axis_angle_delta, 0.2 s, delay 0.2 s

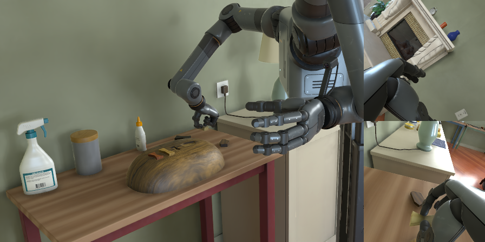R 399 -384 110, 23 -25 -94, -85 -52 -7, 1, tips 16 32 108, 25 55 109, 6 45 64, -14 42 57. L 236 510 421, 100 5 3, 5 -100 7, 96, tips 17 13 122, 29 -106 123, 6 -107 125, -18 -107 121. Base. Camera 272 1251 649, 12 -95 -29, -99 -11 -7

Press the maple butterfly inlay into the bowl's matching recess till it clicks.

right position: 3.5 9.1 2.3; rotation: -0.03 -0.05 1.00 0.6; gripper: 0.0; thumb: 0.1 0.4 -0.1; index: 0.0 -0.4 -0.2; middle: 0.0 0.0 0.1; ring: 0.0 0.0 0.0
base: 0.0 0.0 0.0
